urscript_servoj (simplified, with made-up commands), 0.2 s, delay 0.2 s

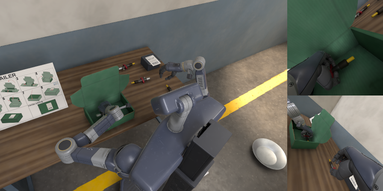R joints 91 63 -31 112 103 -98 -15, 352 -358 205, 30 17 -94, 81 47 34, 22, tips 14 29 124, 21 65 125, 4 66 125, -12 65 121, -27 68 109. L joints 24 79 -94 108 30 -76 78, 499 0 9, 20 -5 -98, -96 21 -20, 7, tips 17 -30 108, 19 -59 110, 6 -45 62, -11 -43 55, -22 -42 51. Torso joints 425. Base. Camera -138 461 1085, 40 -52 -75, -72 -69 9
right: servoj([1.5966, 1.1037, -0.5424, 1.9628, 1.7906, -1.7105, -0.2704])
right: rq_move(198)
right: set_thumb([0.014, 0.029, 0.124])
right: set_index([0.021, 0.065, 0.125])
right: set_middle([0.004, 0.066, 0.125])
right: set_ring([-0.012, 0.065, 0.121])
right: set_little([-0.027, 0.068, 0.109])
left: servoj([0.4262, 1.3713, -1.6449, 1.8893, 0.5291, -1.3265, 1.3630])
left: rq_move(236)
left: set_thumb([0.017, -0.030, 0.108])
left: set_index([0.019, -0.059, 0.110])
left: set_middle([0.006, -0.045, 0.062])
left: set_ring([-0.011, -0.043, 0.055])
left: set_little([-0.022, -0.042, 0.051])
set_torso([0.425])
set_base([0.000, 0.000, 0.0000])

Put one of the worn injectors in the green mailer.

right: servoj([1.5953, 1.1049, -0.5430, 1.9618, 1.7900, -1.7099, -0.2697])
right: set_thumb([0.015, 0.029, 0.124])
right: set_index([0.021, 0.065, 0.126])
right: set_little([-0.027, 0.067, 0.109])
left: servoj([0.4266, 1.3757, -1.6644, 1.8882, 0.5235, -1.3157, 1.3785])
left: rq_move(255)
left: set_thumb([0.017, -0.045, 0.098])
left: set_index([0.023, -0.035, 0.091])
left: set_middle([0.006, -0.044, 0.063])
left: set_ring([-0.010, -0.043, 0.056])
set_base([0.000, 0.000, -0.0001])
